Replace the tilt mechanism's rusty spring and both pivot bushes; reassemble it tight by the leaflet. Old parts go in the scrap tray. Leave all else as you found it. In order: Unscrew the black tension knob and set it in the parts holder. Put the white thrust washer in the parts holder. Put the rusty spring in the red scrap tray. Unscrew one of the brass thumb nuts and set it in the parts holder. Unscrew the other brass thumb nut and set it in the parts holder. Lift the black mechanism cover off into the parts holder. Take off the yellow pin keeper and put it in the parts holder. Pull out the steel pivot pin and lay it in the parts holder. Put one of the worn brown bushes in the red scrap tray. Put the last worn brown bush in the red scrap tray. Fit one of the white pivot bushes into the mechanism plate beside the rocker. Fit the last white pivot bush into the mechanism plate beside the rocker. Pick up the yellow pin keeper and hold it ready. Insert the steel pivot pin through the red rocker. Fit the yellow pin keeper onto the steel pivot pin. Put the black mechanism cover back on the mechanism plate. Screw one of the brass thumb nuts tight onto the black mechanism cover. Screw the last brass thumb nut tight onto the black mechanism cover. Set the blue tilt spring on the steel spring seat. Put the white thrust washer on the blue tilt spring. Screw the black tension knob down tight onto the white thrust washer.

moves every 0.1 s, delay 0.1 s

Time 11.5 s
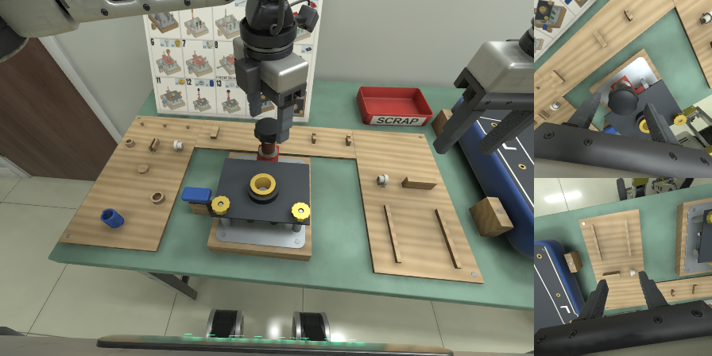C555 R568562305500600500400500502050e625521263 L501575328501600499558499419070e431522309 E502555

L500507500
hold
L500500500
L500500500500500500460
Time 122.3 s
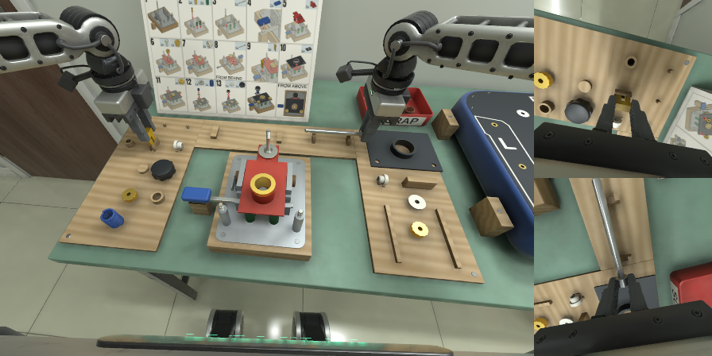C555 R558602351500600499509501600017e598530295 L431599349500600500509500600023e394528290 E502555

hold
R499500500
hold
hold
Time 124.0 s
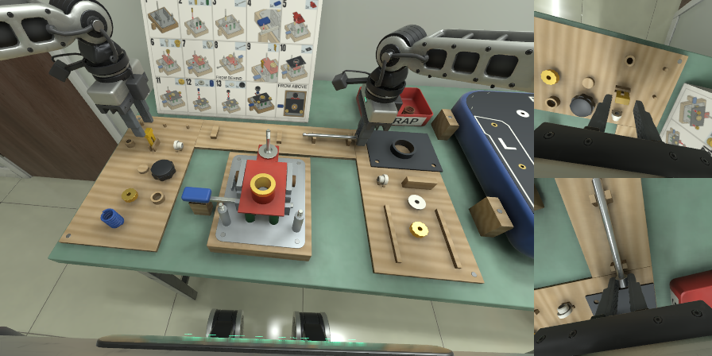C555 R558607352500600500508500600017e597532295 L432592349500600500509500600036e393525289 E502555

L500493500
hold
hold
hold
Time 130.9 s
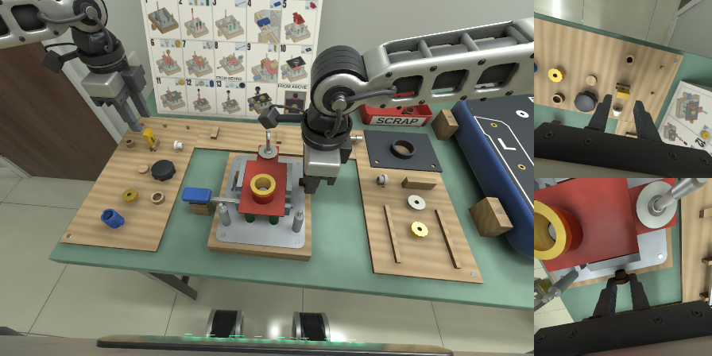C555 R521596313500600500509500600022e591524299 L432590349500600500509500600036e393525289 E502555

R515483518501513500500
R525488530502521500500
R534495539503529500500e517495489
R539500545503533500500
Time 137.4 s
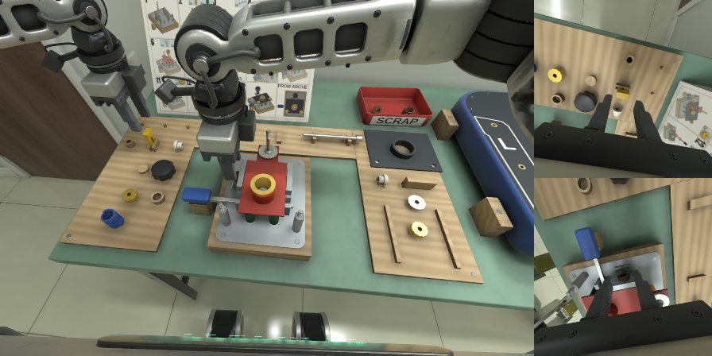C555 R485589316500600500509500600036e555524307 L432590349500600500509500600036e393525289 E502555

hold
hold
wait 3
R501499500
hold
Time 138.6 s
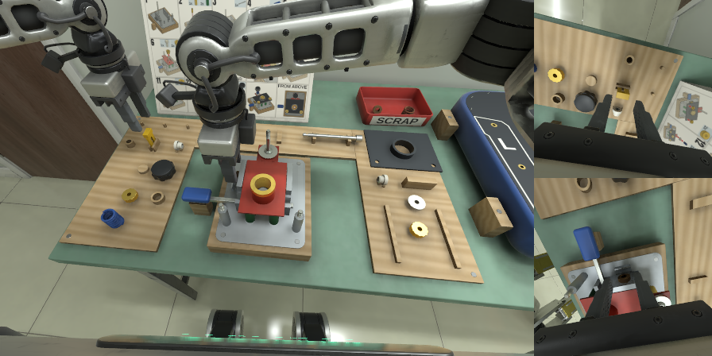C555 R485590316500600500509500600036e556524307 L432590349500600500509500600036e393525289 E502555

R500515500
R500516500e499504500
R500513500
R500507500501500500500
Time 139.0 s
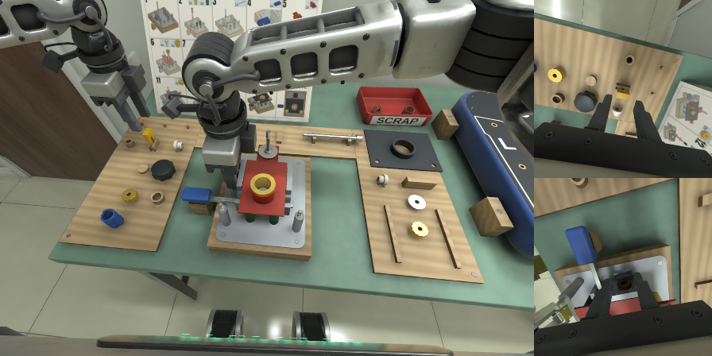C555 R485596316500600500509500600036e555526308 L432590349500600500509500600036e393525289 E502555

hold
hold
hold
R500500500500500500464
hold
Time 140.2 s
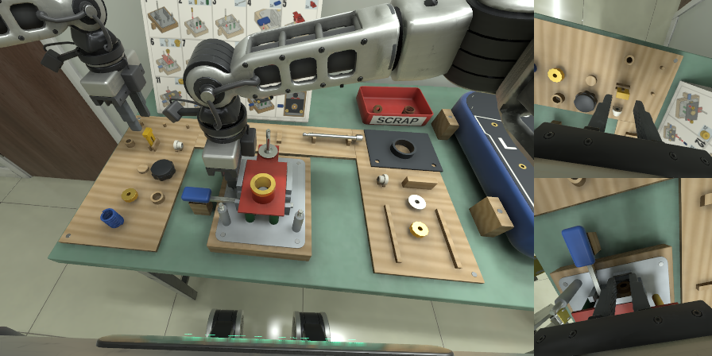C555 R485597316501600500509500600022e554526308 L432590349500600500509500600036e393525289 E502555

R488500501
R484500501
R482500501
R486500501
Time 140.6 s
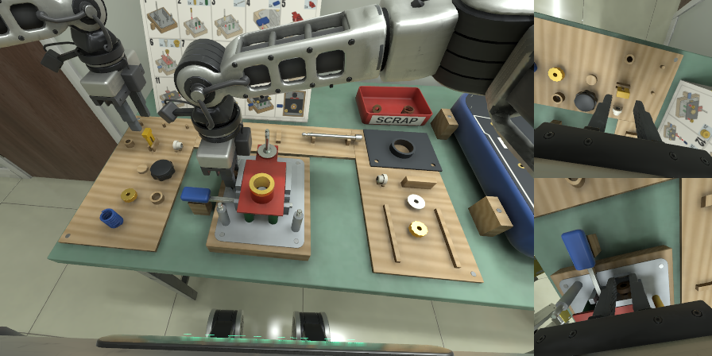C555 R481597316501600500509500600022e550526307 L431590349500600500509500600036e393525289 E502555

R494500501
hold
hold
hold
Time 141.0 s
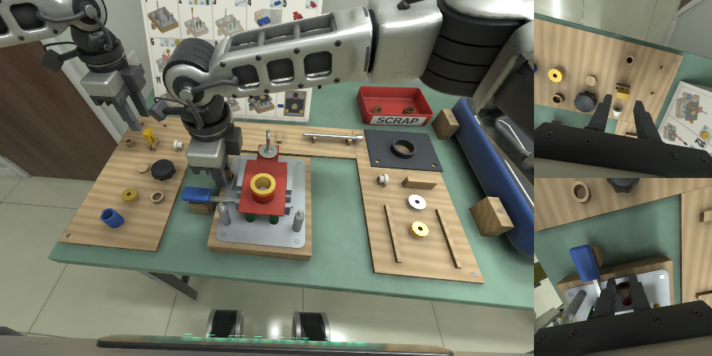C555 R479597317500600500509500600022e549527307 L432590349500600500509500600036e393525289 E502555

R500494500
R500487500
R502477501500501500500
R507468502500503500500 L501500500
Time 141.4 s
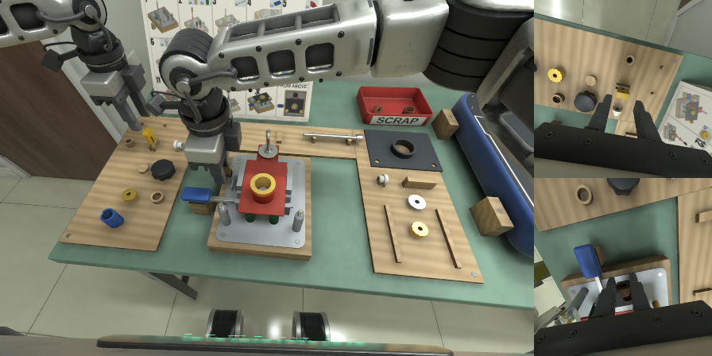C555 R479591317500600500509499600022e550524307 L432590349500600500509500600036e393525289 E502555

R517462505501508499500 L509502499
R527460507503512499500 L518506498
R539465511504516499500 L526514497
R549473514504519499500 L528521497
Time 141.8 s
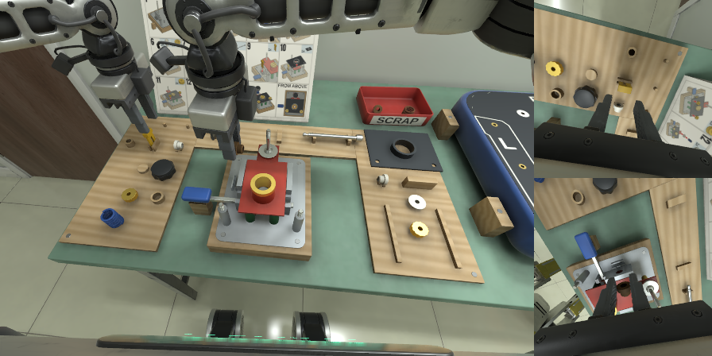C555 R490575320501600505526495597022e561514306 L438593349500600500509500600036e396526291 E502555

R556484516504521499500 L521522498
R559493516504521500500 L512518498
R560502517505521500500 L505510499
R561508517505521500500
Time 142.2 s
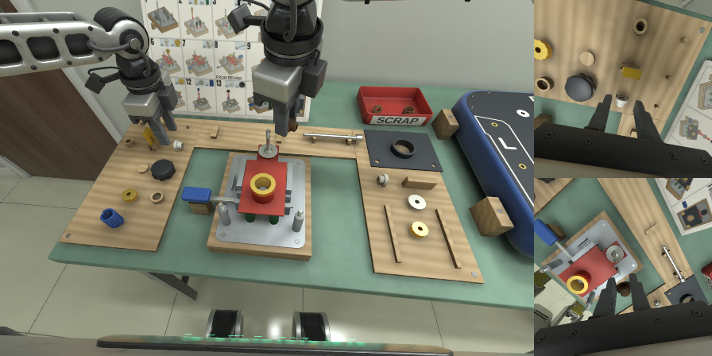C555 R515571327503599510554489583022e582511301 L444600348500600500509500600036e399529294 E502555

R561511517505521500500
R561513517505520500500e542505477 L500500500
R561513517506520501500
R560513517506521502500
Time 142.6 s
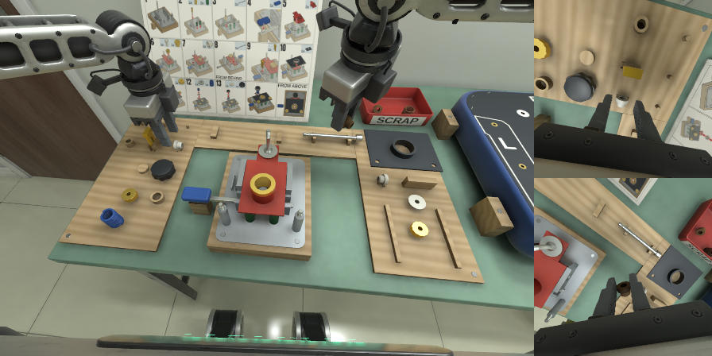C555 R541576334506598517577484562022e601514291 L445600348501600500509500600036e399529294 E502555

R561513516506521502500
R561513517506520502500
R561513517506520502500
R559513518506520503500e520507476
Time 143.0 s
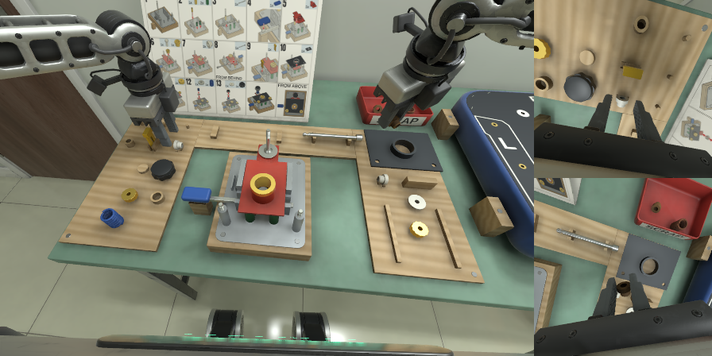C555 R568582342509597523592484534022e614520279 L445600348501600500509500600036e399529294 E502555

R555512522507520503500 Le500497500
R548511528507520503500
R536513538507520504500
R523513549507520504500
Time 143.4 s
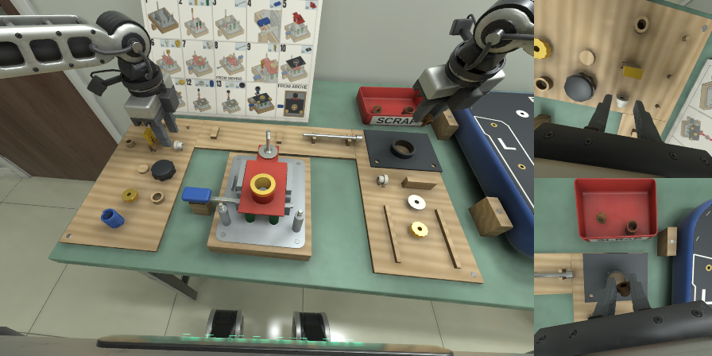C555 R588588354511595529599487504022e617523276 L444600348500600500509500600036e399528294 E502555

R512513557507520504500
R506512561508519505500
R504512558508517505500
R503511551507515504500
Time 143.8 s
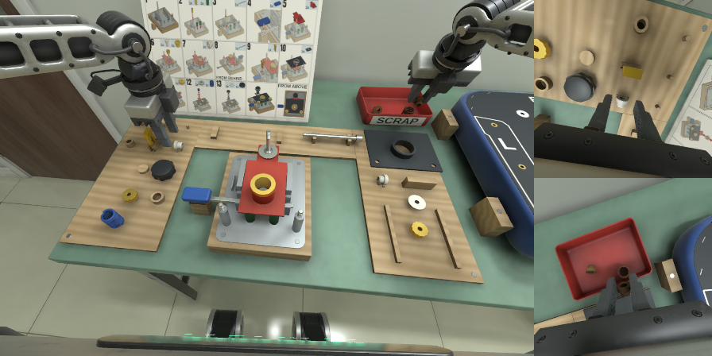C555 R593593378514593535597495475022e604529290 L445600348500600500509500600036e399528294 E502555

R500509537505511503500
R498506523503506502500
R498502510502503501500
R499500503
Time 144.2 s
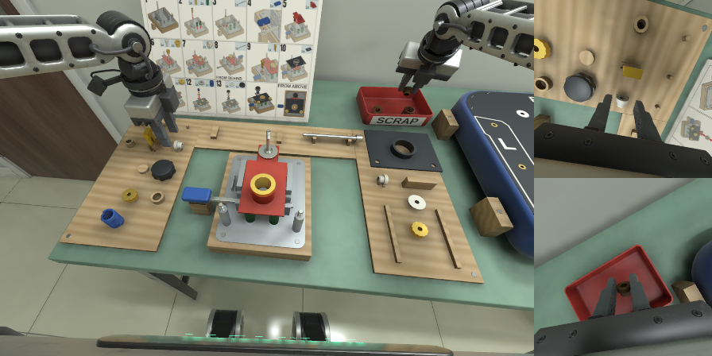C555 R594596389515591538593500464022e594533298 L445600348500600500509500600036e399528294 E502555

hold
hold
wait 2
R498500501
hold
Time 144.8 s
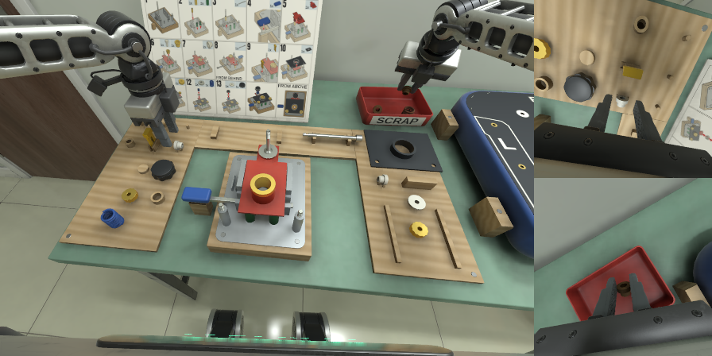C555 R593596389515591538593500464022e593533298 L445600348500600500509500600036e399528294 E502555

hold
hold
R501502499 L500501500
R501504499 L499504500
R501509499 L499510500
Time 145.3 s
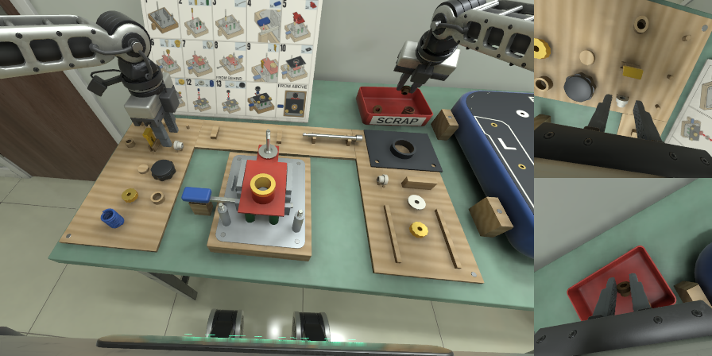C555 R593597389515591538593500464022e593533298 L445601348501600500509500600036e399529294 E502555

R501515499 L499516500
R500521499 L500517500
R500522500 L500514500
R500519500 L500507500
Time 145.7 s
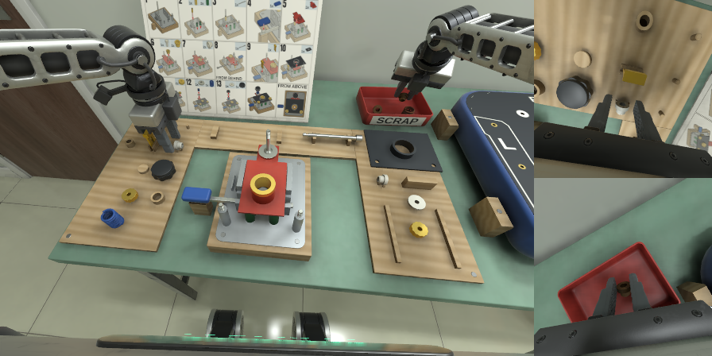C555 R593603389515591538593500464022e592537298 L444607348501600500509500600036e400532295 E502555

R500514500
hold
R500502500
hold
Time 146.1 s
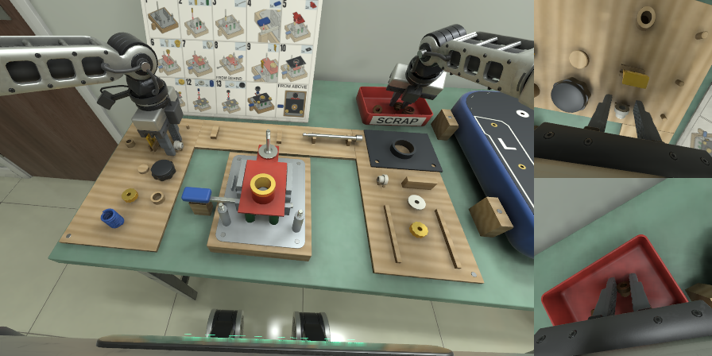C555 R593608389515591538593500464022e591539298 L444608348500600500509500600036e400532295 E502555

L500500500500500500464
hold
hold
hold
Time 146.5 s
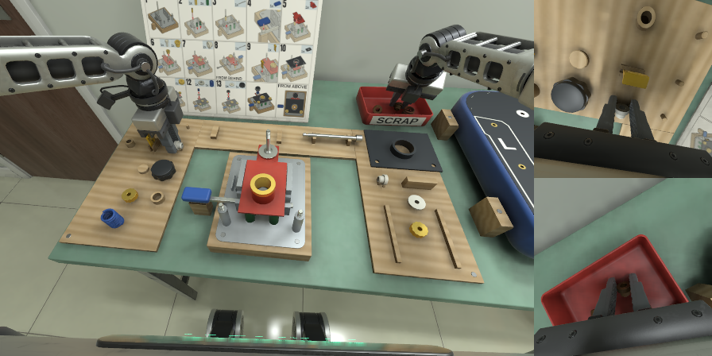C555 R593608389515591538593500464022e591539298 L444608348500600500509500600022e400532295 E502555

R500500500500500500511
hold
hold
hold
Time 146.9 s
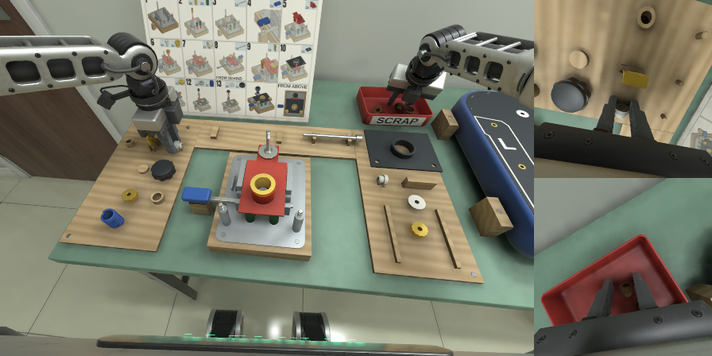C555 R593608389515591538593500464033e591539298 L444608348500600500509500600022e400532295 E502555

hold
hold
hold
hold
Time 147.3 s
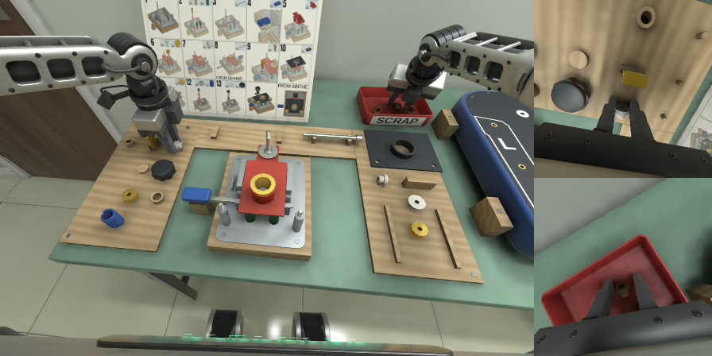C555 R593608389515591538593500464033e591539298 L444608348500600500509500600022e400532295 E502555

R501500500
hold
hold
hold
R500494500 L500495500
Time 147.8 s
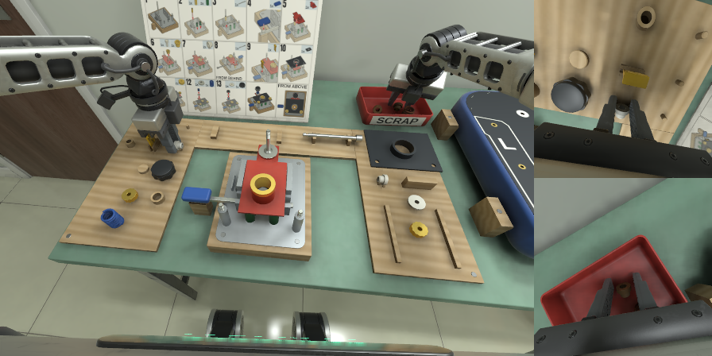C555 R594608389515591538593500464033e591539298 L444608348500600500509500600022e400532295 E502555

R500488500 L500488499
R499479497499497499500 L505479495
R496474492497493498503 L512474490
R492476480494486496500 L523473481
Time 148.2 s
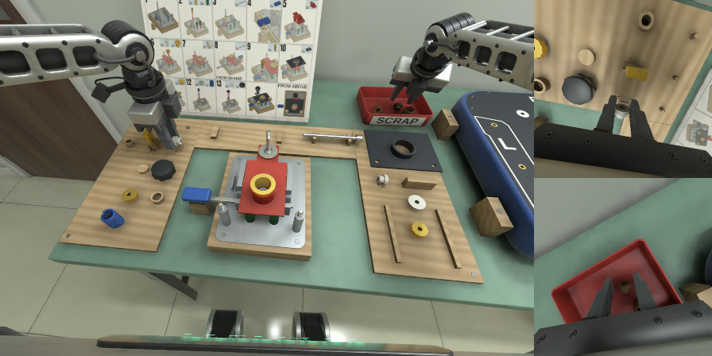C555 R593600387514592537595498468036e595535297 L447600346501600500509500600022e399529294 E502555

R487484468491477494500 L533475472
R483492456488467492500e527483480 L540478466e508485505
R480498449487461491500 L544479463
R478501445486458492500 L545481461
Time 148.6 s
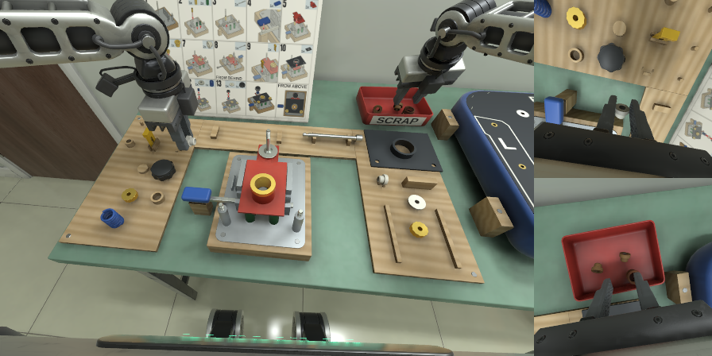C555 R586596370511595529598485513036e606527289 L463590332500600500509500600022e402522296 E502555

R477502444486457493500 L544483463
R477503444486456494500 L537492469
R478503444487456496500 L528503475
R477503444488456498500 L517516485
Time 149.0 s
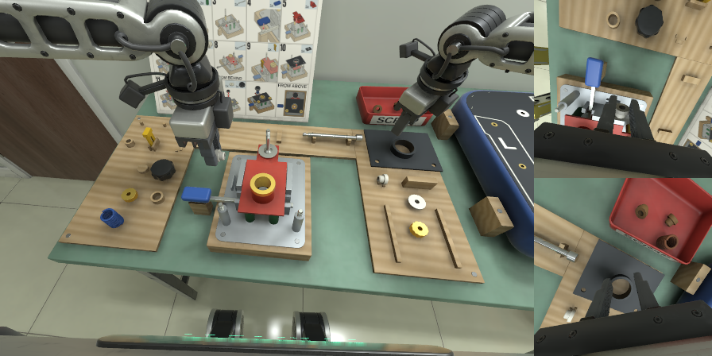C555 R577596346506599515569485571036e614525281 L479587318500600500509500600021e410520301 E502555

R478504445488457499500e510497487 L509524493
R480506452490461500500e508497489 L503523498
R484508461492468501500 L500516500
R489508473494479502500 L500508500
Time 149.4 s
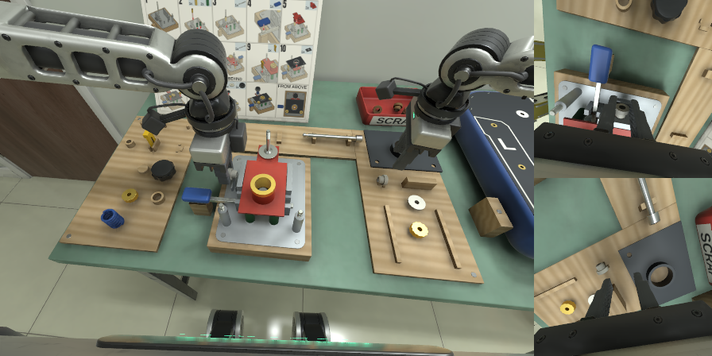C555 R569598326501600503519496598036e618525275 L481595316500600499509501600021e412525302 E502555

R494507485496488501500
R497505494
hold
hold
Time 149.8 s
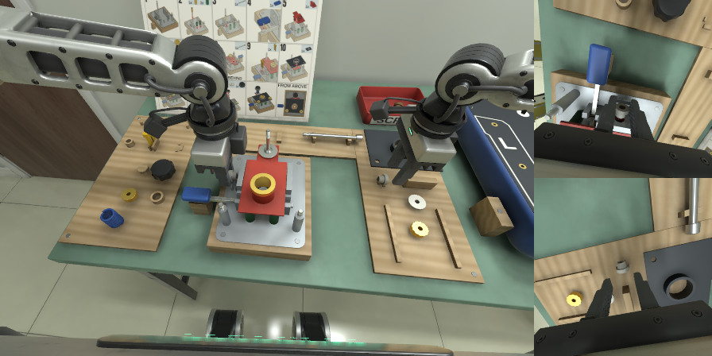C555 R567600322500600500509500600036e618526275 L481596316500600500509500600021e412525302 E502555

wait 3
L502500500
L503501500
L505501500
L507500500500500499500
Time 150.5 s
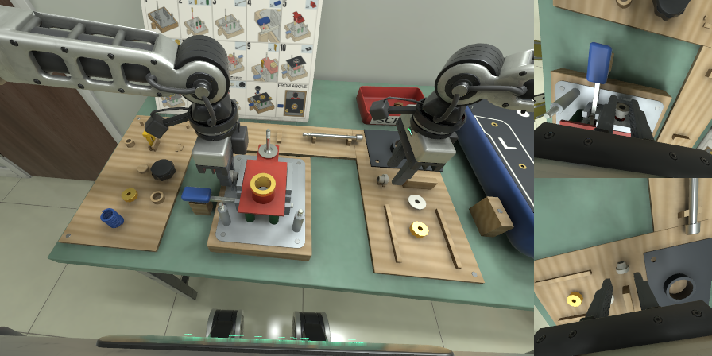C555 R567600322500600500509500600036e618526275 L482596316500600500509500600021e413525303 E502555

L510500499
L513500498500500498500
L516500498500500496500
L515501498
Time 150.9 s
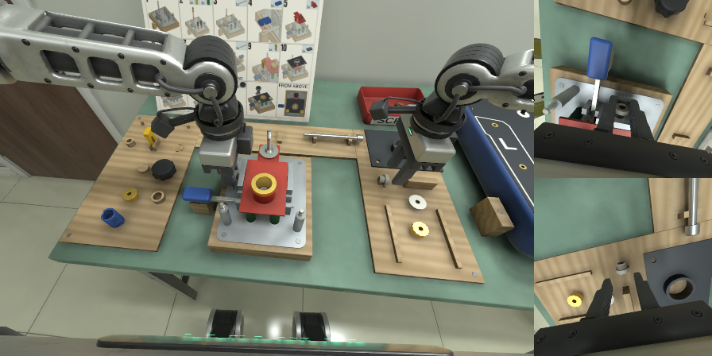C555 R567600322501600500509500600036e618526275 L485596316501600500509500600021e416525304 E502555

L510500499
hold
hold
L507500499
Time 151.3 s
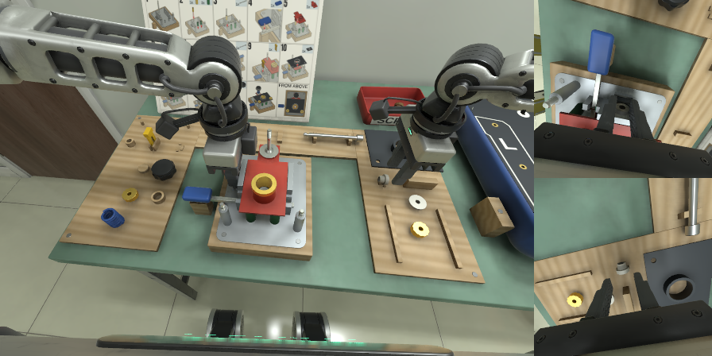C555 R567600322501600500509500600036e618526275 L485596316501600500509500600021e416525304 E502555

L504500500500500498500
L501500500500500499500
L499500500500501500500
L498500500
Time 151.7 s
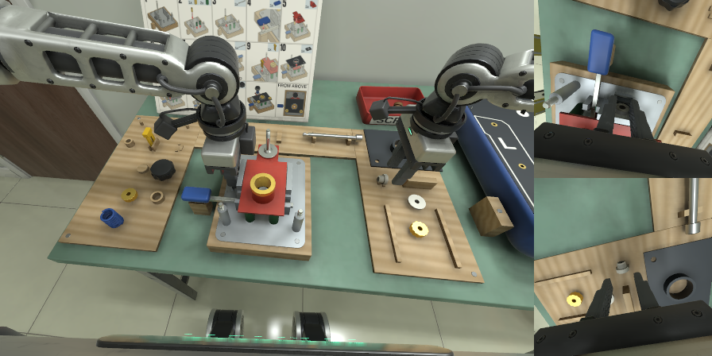C555 R567600322500600500509500600036e618526275 L485596316501600500509500600021e415525304 E502555

hold
hold
R499501501 L499500500500500501513
R499503501
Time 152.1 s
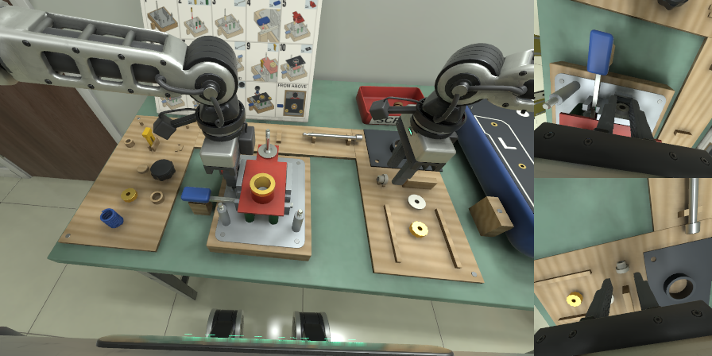C555 R567601322500600500509500600036e618526275 L485596316501600500509500600021e415525304 E502555

R499510501
R499516501
R499516500
R499513500 L500499500
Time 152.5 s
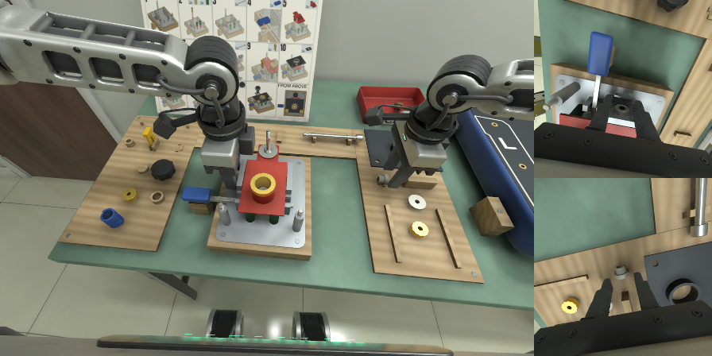C555 R566606323500600500509500600036e617528277 L484596316500600500509500600034e415525304 E502555

L500495500
R500502500500501500464 L499489500
R500500500 L497481502e495486497
L493475505
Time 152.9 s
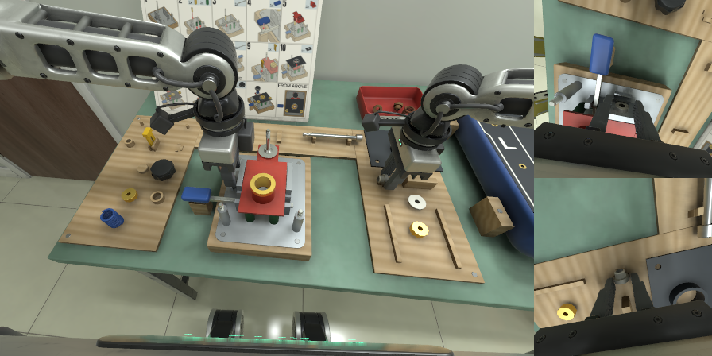C555 R566608323500600500510500600022e617529277 L484591316501600500509500600034e414522303 E502555

L483478511
L471486518
L460495525
L453503529
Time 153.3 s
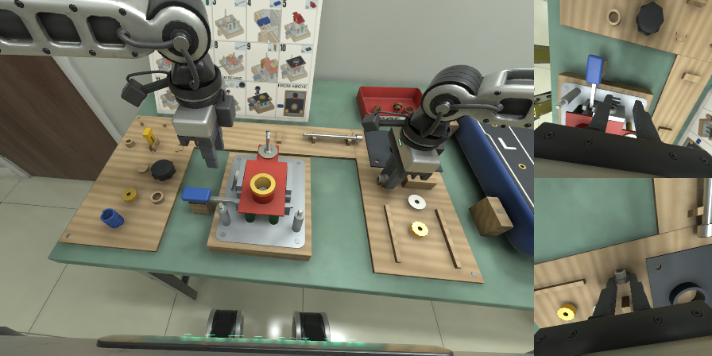C555 R566608323500600500510500600022e617529277 L473585324501600500509500600034e406520298 E502555

L449508531
L448509532
L449508532
L450508532
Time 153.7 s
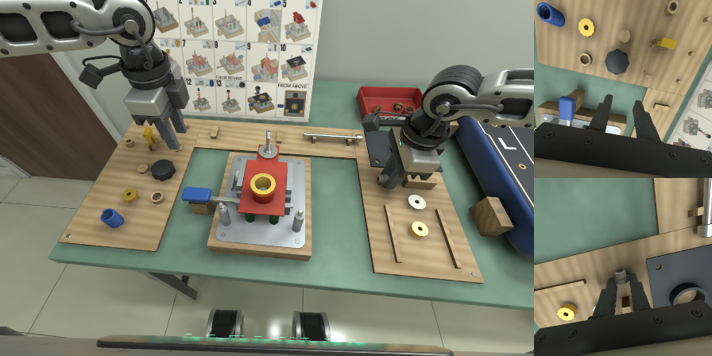C555 R566608323500600500510500600022e617529277 L451588337501600500509500600034e396523291 E502555

L453508529e491504492
L459508525e494502494
L471506518e497502497
L483504512e499503499
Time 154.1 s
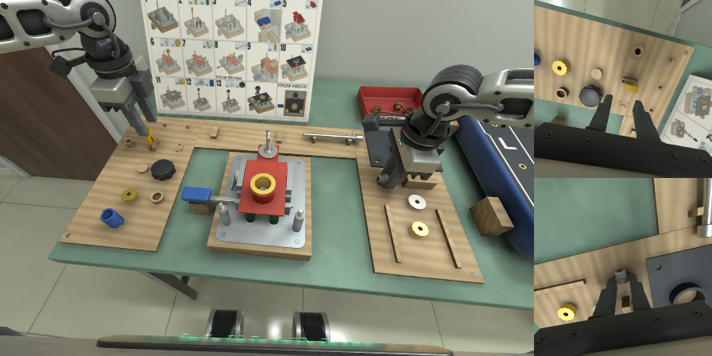C555 R566608322500600500510500600022e617529277 L433591348501600500509500600034e393525289 E502555

L492502505
hold
hold
hold
R500495500 L500501501
